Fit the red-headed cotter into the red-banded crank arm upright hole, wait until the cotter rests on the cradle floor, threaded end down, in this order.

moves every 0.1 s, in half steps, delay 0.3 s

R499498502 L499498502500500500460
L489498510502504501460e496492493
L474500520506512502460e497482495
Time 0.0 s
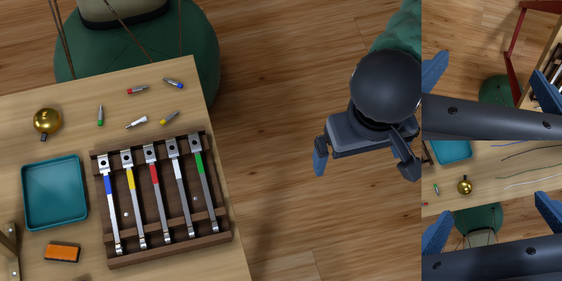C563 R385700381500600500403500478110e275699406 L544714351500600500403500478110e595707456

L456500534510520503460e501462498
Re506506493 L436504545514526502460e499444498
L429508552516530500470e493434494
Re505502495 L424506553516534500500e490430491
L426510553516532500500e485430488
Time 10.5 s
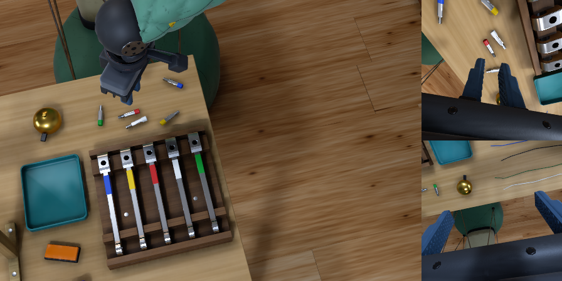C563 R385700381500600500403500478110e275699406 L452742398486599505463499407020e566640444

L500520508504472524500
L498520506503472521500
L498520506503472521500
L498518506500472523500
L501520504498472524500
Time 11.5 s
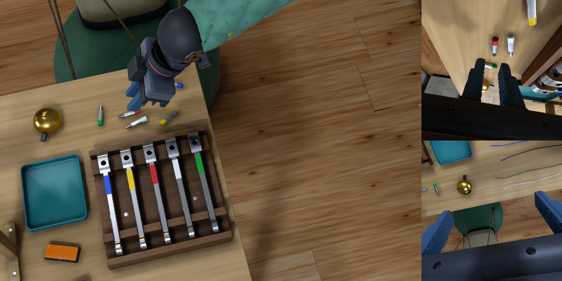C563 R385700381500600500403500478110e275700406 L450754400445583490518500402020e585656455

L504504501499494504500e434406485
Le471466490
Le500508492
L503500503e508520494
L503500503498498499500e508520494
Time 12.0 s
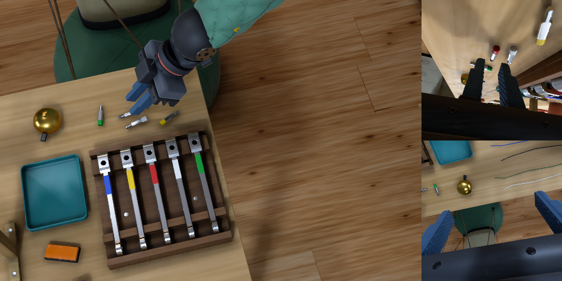C563 R385700381500600500403500478110e275699406 L450758401439577482529501404020e575639454

Le506518493
L499498504500500500500e508520494
hold
hold
hold
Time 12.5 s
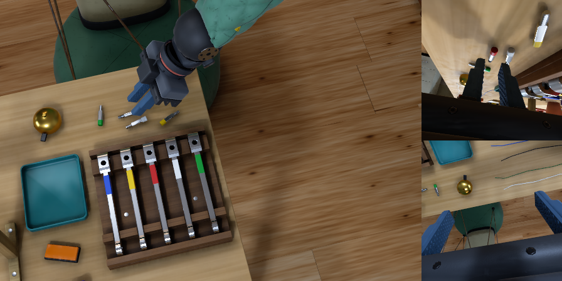C563 R385700381500600500403500478110e275699406 L451758400439577481530500405020e574637454

hold
L499498504500500500494
L499500504
L499506502
L499508502e489504485
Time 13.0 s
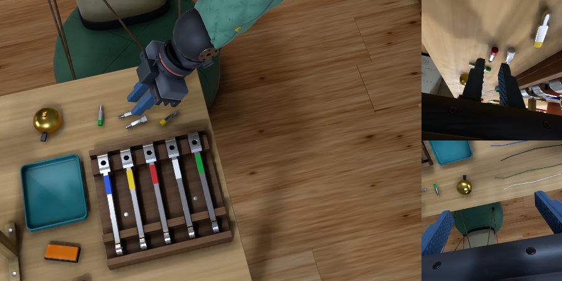C563 R385700381500600500403500478110e275700406 L450758400439577481530500405020e574638454

L497508503e482498483
L497506503e488502484
L499508504e495510486
L501508502e495510486
L501510502e498514485
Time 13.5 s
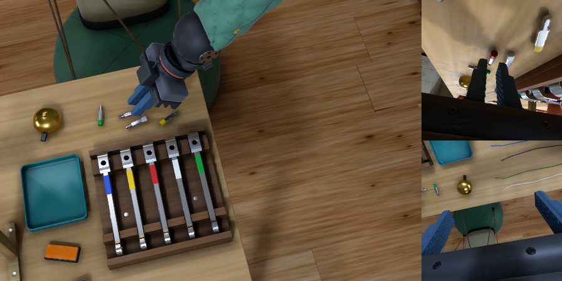C563 R385700381500600500403500478110e275700406 L450760400439577481530501405014e570635452

L499506504e497512487
L499504504e497510489
L499504504e499514489
L499504504e501516488
Le501516488
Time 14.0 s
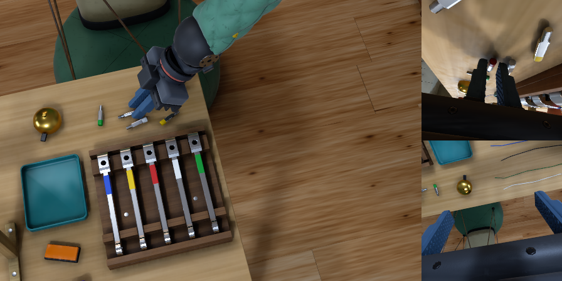C563 R385700381500600500403500478110e275699406 L450762400439577481530501405014e566632450

L501498502e516522496
L499498502e516526496
Le514524493
Le512524493
Le514524493
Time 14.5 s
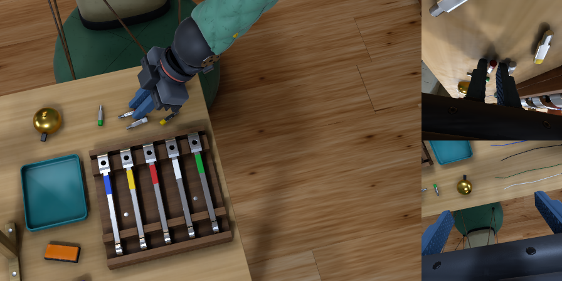C563 R385700381500600500403500478110e275700406 L450763401439577481530500405014e563630450

Le516524494
Le514524493
Le514524493
L501498502500500500486
hold
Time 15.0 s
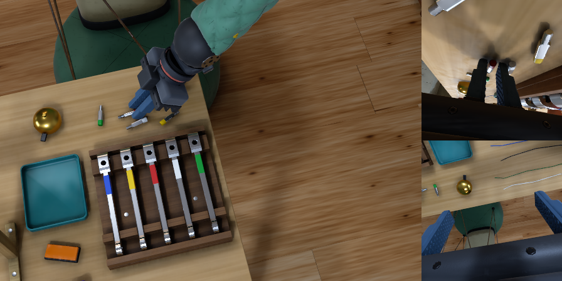C563 R385700381500600500403500478110e275699406 L450763400439577481530501405014e563630450

hold
L499498504
hold
L499492502501502498500
L500484500500508492500
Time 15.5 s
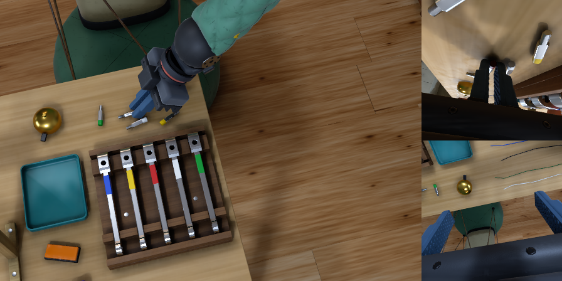C563 R385700381500600500403500478110e275699406 L450763400439577481530501405008e564630450

L501474498502514484500
L502468494506520479500
L503464490505524474500
L503464490505526474500
L503464488503524474500
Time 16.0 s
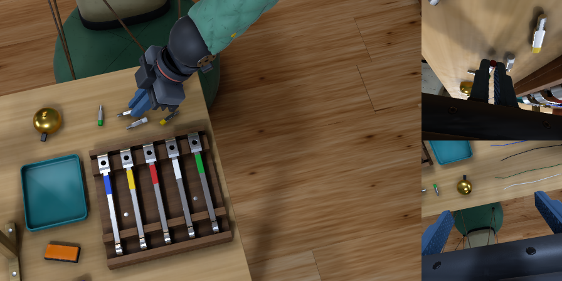C563 R385700381500600500403500478110e275699406 L450759400445582487523500403008e570636451

L504466486501526471500
L504468485499526473500
L506470485499524473500
L506470483497524472500
L507470481495524472500e442468479
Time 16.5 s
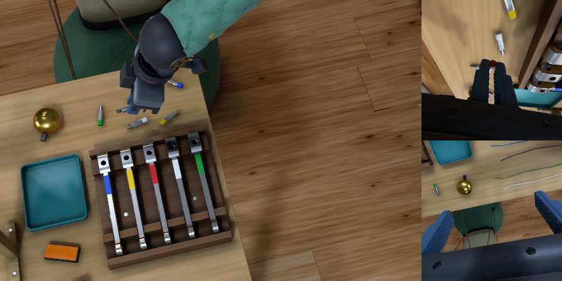C563 R385700381500600500403500478110e275699406 L451751396464593500500500400008e565633449

L507474481494526474500e439468480
L507476481494526474500e441470480
L507478481493524473500e442474483
L509478482490524475500e444474485
L509480482488524474500e445474488
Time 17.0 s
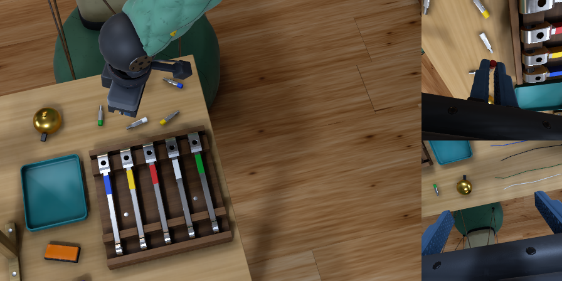C563 R385700381500600500403500478110e275699406 L452744391489599503477500403008e552623445

L509482482488526474500e443476487
L506486483488526476500
L509486482485526478500e457488489
L511490482483524477500e480508480
L511492482483524479500e482510481
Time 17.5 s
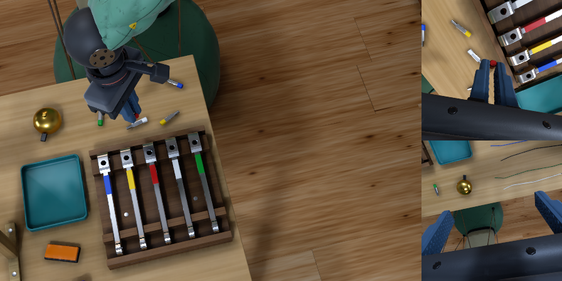C563 R385700381500600500403500478110e275699406 L454739385513599493454500411008e537614444

L510496484483524479500e466496487
L508496486481524478500e468498488
L508498486480524480500e495520478
L509504488480526482500e497522479
L511510488480526482500e484510481
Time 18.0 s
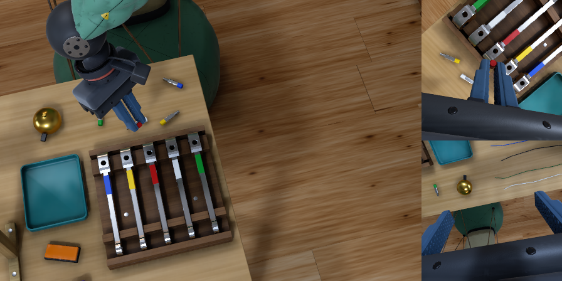C563 R385700381500600500403500478110e276699406 L457737379530592474434500425008e529611443

L508512492477524484500e498528475
L505514495479522486500e510538470
L504516499480520489500e510540470
L501514502484516492500e512540470
L501514504489512493500e515542473
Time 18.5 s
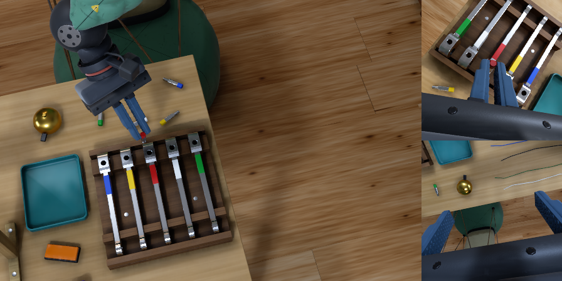C563 R385700381500600500403500478110e276700406 L459740375536577447417500444008e529615439

L501508502493508496500e511532480
hold
hold
hold
hold
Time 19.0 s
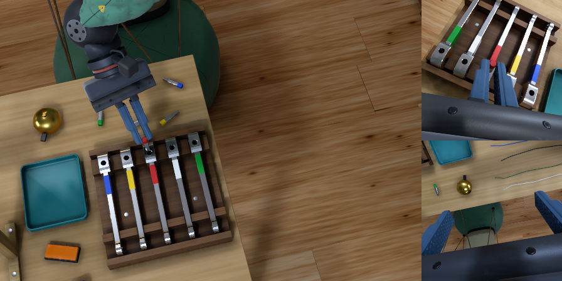C563 R385700381500600500403500478110e276699406 L459743375533568435411500455008e532622435

L503500503
L504506501
L504508501
L501508502
L501508502
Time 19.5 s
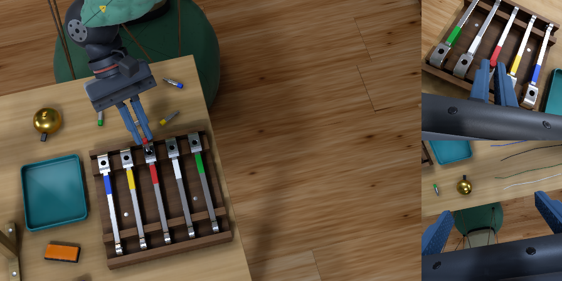C563 R385700381500600500403500478110e275699406 L459744375533568435411500455008e532622434

L501510502
L501508502
L501508502e508530484
L501508502e520540480
L501510502e520542480
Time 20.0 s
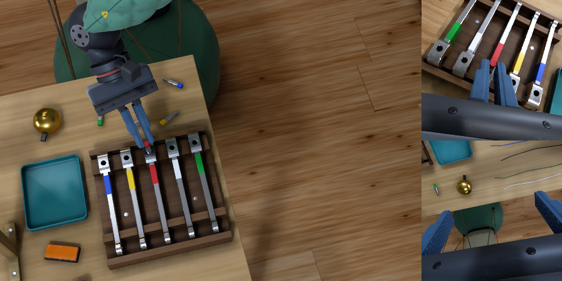C563 R385700381500600500403500478110e275699406 L459747375533568435411500455008e532624433

L499508502500500500500e510532484
L499508502e504524486
L501508502
L501508502
L501506502
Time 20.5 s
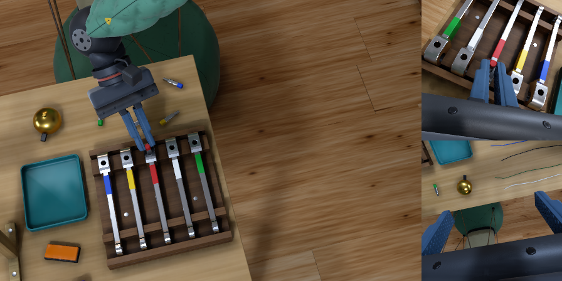C563 R385700381500600500403500478110e276700406 L459750375533568435411500455008e536631430

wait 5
L501496502
hold
hold
L501496502500500500524
hold
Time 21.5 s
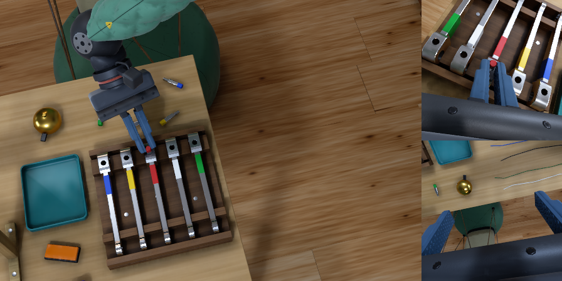C563 R385700381500600500403500478110e275699406 L459752375533568435411500455008e536633429

hold
hold
hold
hold
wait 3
L498490506
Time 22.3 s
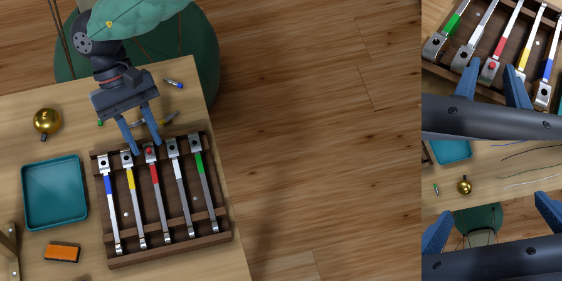C563 R385700381500600500403500478110e275699406 L459752375533568435411500455032e536633429

L495478513
L491460520e495480511
L489442528e497466520
L486426531e499460529
L486414531e503454536
L489424528e504462534
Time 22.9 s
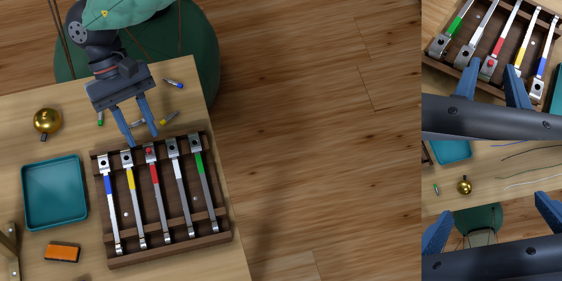C563 R385700381500600500403500478110e275700406 L458746378533568435411500455032e536630431

L493442521e502474523
L497464512e499488512
L499482504
hold
hold
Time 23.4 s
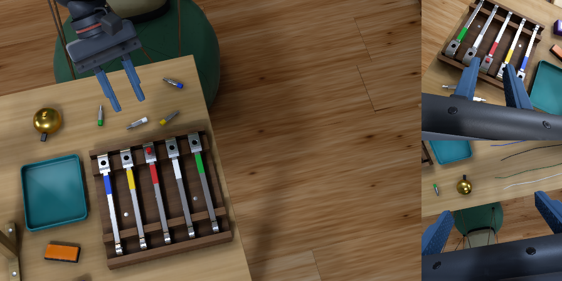C563 R385700381500600500403500478110e275699406 L454727385533568435411500455032e537617441

hold
hold
hold
hold
hold
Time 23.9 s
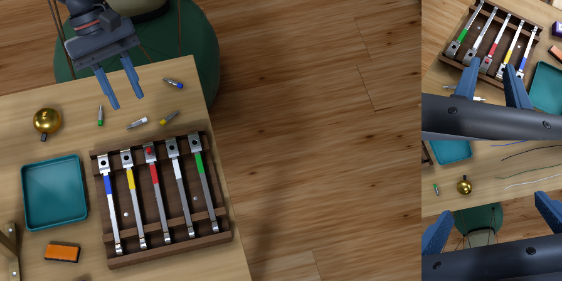C563 R385700381500600500403500478110e276699406 L454726385533568435411500455032e537616442

hold
hold
hold
hold
hold
